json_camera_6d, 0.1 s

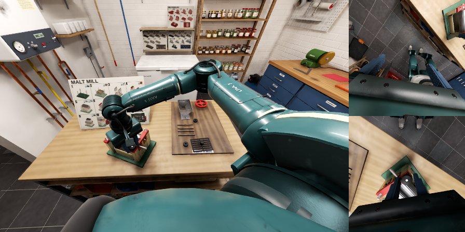R -177 127 487, 0 73 69, -69 50 -52, 35. L -372 141 133, 0 73 68, 85 -36 39, 110. Base. Head -32 43. Camera 562, 0 -73 -68
{"right": {"position": [-0.177, 0.127, 0.487], "rotation": [0.722, 0.474, -0.504, -0.692, 0.496, -0.524], "gripper": 0.035}, "left": {"position": [-0.372, 0.141, 0.133], "rotation": [-0.529, -0.575, 0.624, 0.849, -0.359, 0.388], "gripper": 0.110}, "base": [0.000, 0.000, 0.000], "head": [-0.556, 0.749]}

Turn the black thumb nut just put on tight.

{"right": {"position": [-0.177, 0.129, 0.487], "rotation": [0.955, 0.201, -0.219, -0.297, 0.656, -0.694], "gripper": 0.035}, "left": {"position": [-0.372, 0.141, 0.133], "rotation": [-0.529, -0.575, 0.624, 0.849, -0.359, 0.388], "gripper": 0.110}, "base": [0.000, 0.000, 0.000], "head": [-0.553, 0.748]}
